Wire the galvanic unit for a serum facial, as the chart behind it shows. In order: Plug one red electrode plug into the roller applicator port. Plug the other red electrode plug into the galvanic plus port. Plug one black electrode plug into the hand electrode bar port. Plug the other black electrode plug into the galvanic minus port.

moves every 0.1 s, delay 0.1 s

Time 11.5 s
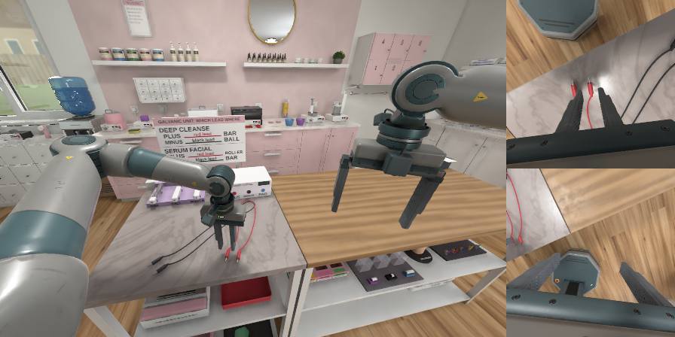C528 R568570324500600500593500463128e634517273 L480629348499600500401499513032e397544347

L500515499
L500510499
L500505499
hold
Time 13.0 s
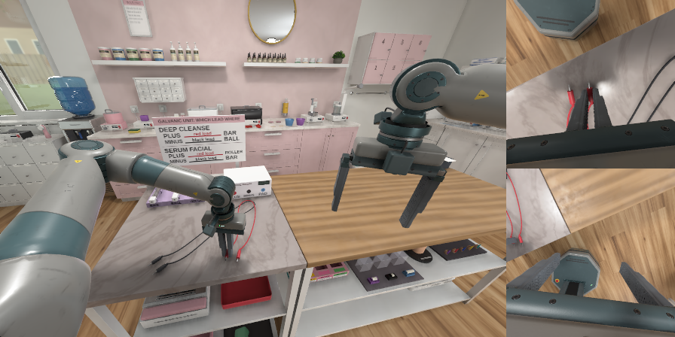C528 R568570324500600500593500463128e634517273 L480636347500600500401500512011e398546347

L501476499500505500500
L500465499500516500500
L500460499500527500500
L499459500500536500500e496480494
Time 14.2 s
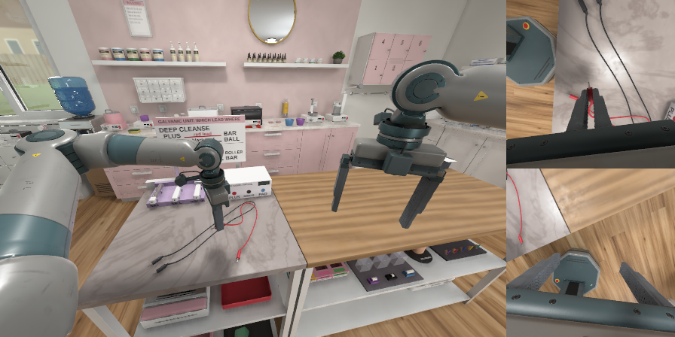C528 R568570324500600500593500463128e634517273 L473611356501600500460500592011e390538341

L472499530501540500500
L472499530501540500500
L472499530501540501500e489507493
L472499530501540501500e491506494
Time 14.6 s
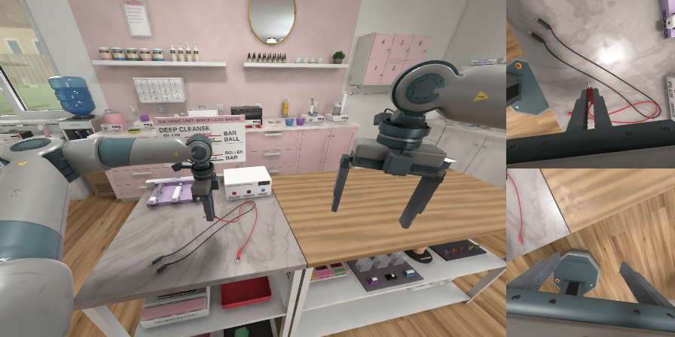C528 R568570324500600500593500463128e634517273 L463611366501600500506500600011e383542337

L472499530501540501500e493504495
L473499530500540500500e494505496
L472499530500540500500e494505496
L472499530501540500500e497505498
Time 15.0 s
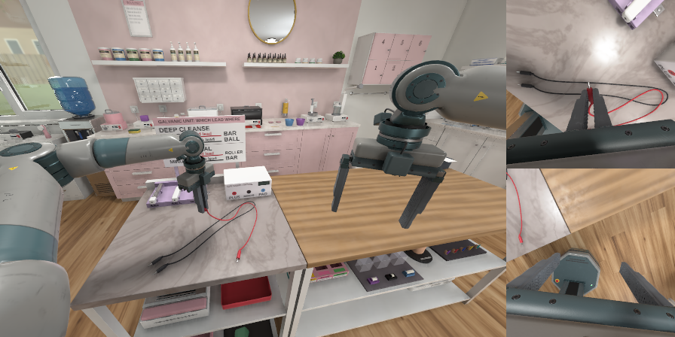C528 R568570324500600500593500463128e634517273 L453611377501600499551500586011e380544334

L472498530501540500500e497504498
L472499530501539501500e499504500
L472500530501539501500e500504501
L473504532501539501500e503503503
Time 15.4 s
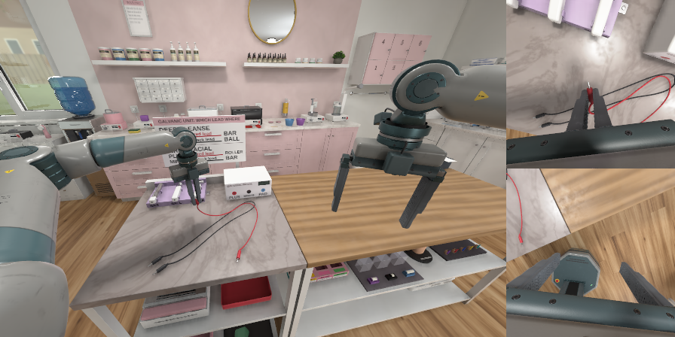C528 R568570324500600500593500463128e634517273 L444611388501600499584500554011e378545333

L474511533501537500500
L481523530501526500500
L489534525
L495536519
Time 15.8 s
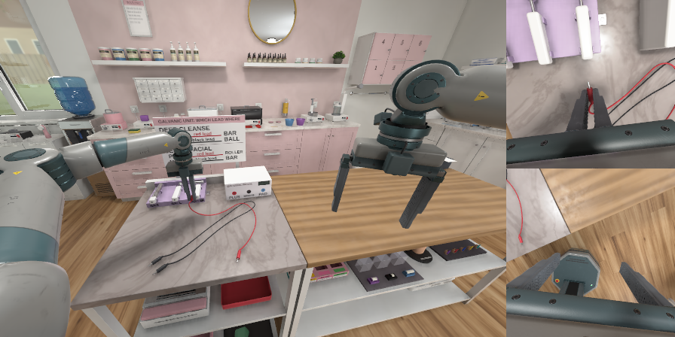C528 R568570324500600500593500463128e634517272 L436616399501600499598499518011e379547334

L498531514
L499521510
L499514506
hold
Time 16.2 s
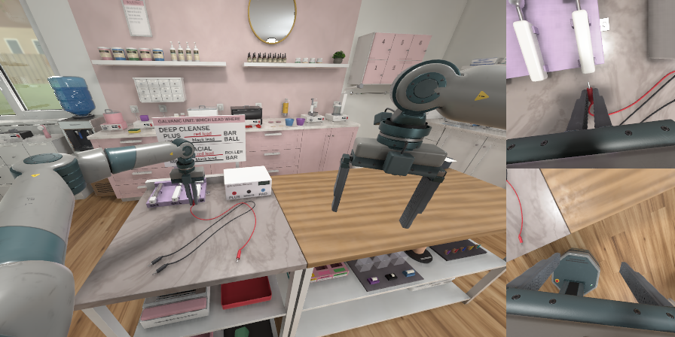C528 R568570324500600500593500463128e634517272 L435627404501600500599499516011e382551337

hold
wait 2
L501499500
L502498502
L504498504500500501500
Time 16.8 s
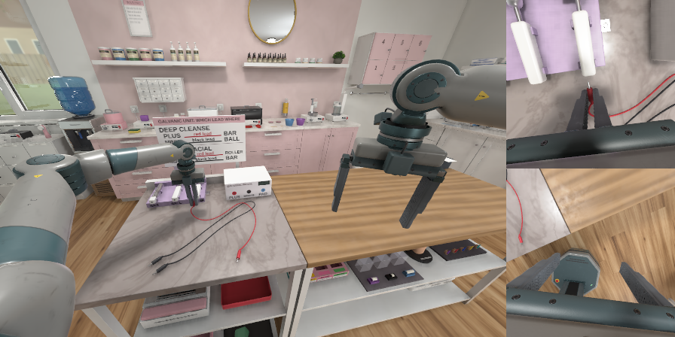C528 R568570324500600500593500463128e634517272 L434628405501600500599499517011e382552337

L504497505
L502498505
L500498505
L499498506
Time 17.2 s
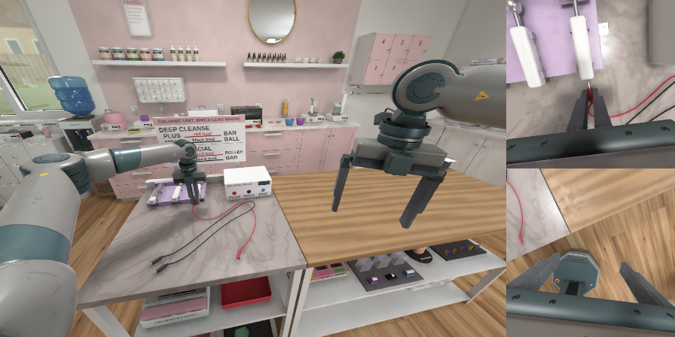C528 R568570324500600500593500463128e634517272 L435628407500600500599500517011e384552339

L499498506501500500500
L500499506502500500500
L499499506503500501500
L499499507
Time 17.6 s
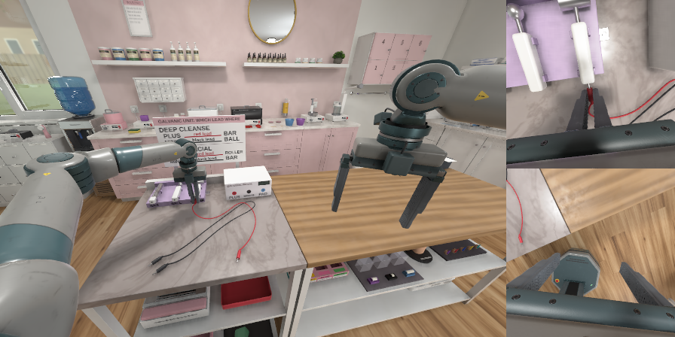C528 R568570324500600500593500463128e634517272 L435628409500600500599500517011e385552340

L499499508
L499498508
L499498509502500500500
L499498510
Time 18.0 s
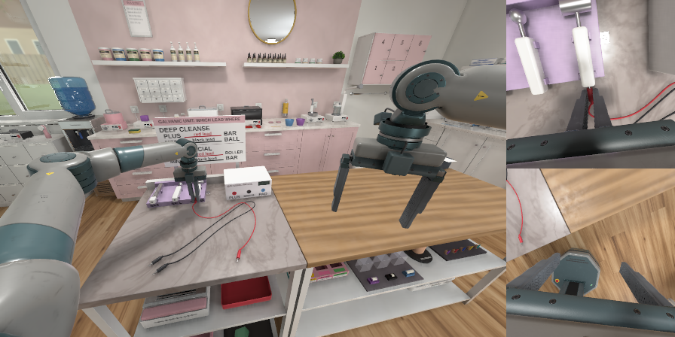C528 R568570324500600500593500463128e634517273 L434628411499600501599501517011e386552341

L499498512
L500499510
L499499512
L501499500502500500500
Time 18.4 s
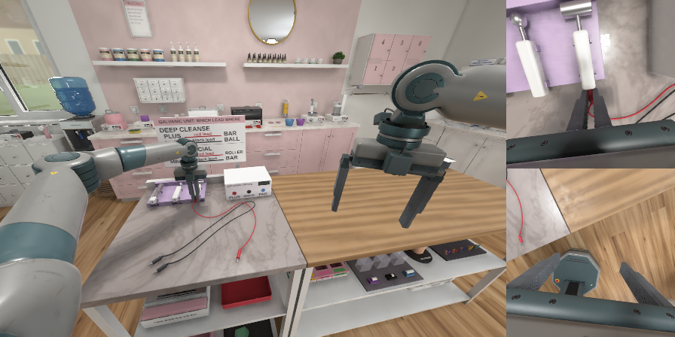C528 R568570324500600500593500463128e634517273 L434628413499600500599501517011e388552342

hold
hold
hold
hold
